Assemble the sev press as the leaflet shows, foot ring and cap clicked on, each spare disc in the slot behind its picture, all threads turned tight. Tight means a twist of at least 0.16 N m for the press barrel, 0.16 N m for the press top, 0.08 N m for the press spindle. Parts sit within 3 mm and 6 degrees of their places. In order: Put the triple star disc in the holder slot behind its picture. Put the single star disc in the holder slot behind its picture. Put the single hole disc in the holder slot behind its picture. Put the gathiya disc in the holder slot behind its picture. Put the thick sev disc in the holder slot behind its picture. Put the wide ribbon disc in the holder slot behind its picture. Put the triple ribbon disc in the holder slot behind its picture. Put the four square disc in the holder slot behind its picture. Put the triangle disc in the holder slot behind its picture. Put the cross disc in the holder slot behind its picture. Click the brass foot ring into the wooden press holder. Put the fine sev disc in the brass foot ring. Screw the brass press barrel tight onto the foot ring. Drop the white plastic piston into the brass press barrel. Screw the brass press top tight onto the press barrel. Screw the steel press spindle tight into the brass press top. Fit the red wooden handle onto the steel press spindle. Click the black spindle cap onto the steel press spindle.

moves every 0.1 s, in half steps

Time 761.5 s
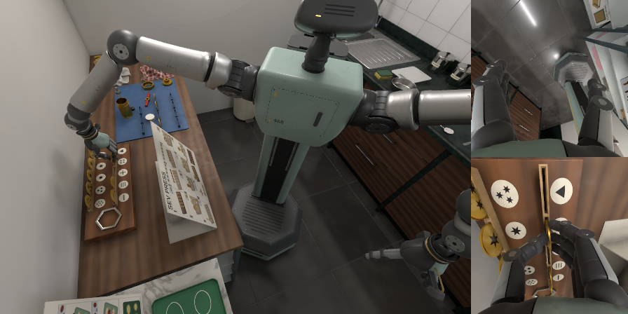C552 R364715408514599505592485535001t500489645i523507647m500508646r477507647e417594420 L617672286500600500405500531126t500576645i523426647m500426647r477426647e664567336

Rt500499499i500501499m500501499r500501499
R502494500500498500500t500499500m500502500r500501500
R502474502500498500500t500495500i500505500m500505500r500505500
R505450505t500490500i500510500m500509500r500510500
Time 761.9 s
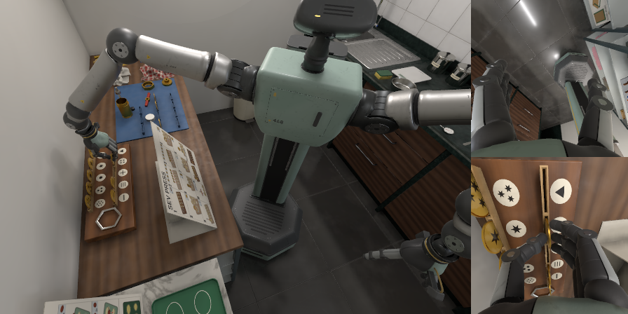C552 R364712408514599505592485537007t500486645i523510647m500511646r477510647e418593419 L616672286500600500405500531126t500576645i523426647m500426647r477426647e664567336

R513432518t500490500i500511500m500510500r500512499
R524428539t500493500r500509500
R538446565t500497500
R549472586500502500500
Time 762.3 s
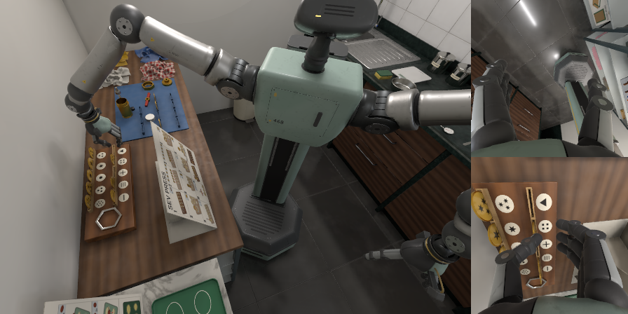C552 R370700419514599505592486536023t500479645i523520647m500519646r477520647e423580426 L617672286500600500405500531126t500576645i523426647m500426647r477426647e664567336

R552490594
R554496595500502500500
R554498593
R554498595500502500500
